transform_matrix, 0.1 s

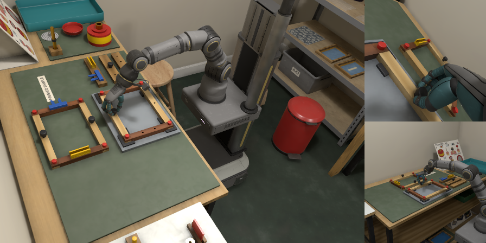R 615 92 64, 0 0 -100, 99 16 0, 18, tips 14 23 104, 21 53 105, 3 54 105. Base. Camera 960 970 985, -43 -56 -71, -86 50 13
matrix: -0.158 0.987 0.003 0.615 0.987 0.158 -0.003 0.092 -0.003 0.002 -1.000 0.064; gripper: 0.018; thumb: 0.014 0.023 0.104; index: 0.021 0.053 0.105; middle: 0.003 0.054 0.105
base: 0.000 0.000 0.000

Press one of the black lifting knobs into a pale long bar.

matrix: -0.157 0.988 0.002 0.616 0.988 0.157 -0.003 0.091 -0.004 0.001 -1.000 0.066; gripper: 0.020; thumb: 0.014 0.022 0.104; index: 0.021 0.055 0.105; middle: 0.003 0.057 0.105
